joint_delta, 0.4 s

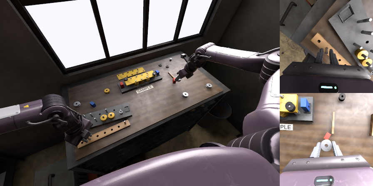R joints 94 63 -119 69 -47 12 -93, 588 -481 85, 33 9 -94, 25 -97 -1, 38. L joints 93 45 -117 118 -67 -9 27, 379 173 62, 0 0 -100, 73 -68 0, 20. Torso joints 836. Base. Camera 128 -26 660, 58 -20 -79, -32 -95 0

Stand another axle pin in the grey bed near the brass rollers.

R504502502509496495504463 L502502501501498502500480 B500500500
